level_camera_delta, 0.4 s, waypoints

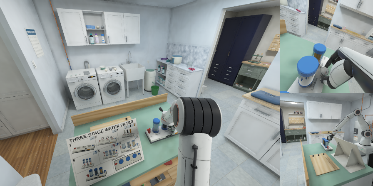R 287 707 665, -5 96 28, 94 -5 33, 18, tips 21 39 177, 22 94 178, 9 64 89, -14 61 79, -31 59 72. Base. Camera 1644, 0 48 88, 100 0 0

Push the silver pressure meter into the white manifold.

R500505500500500500485t501516496i502484496m500499500r500500500l501500500 B500500500
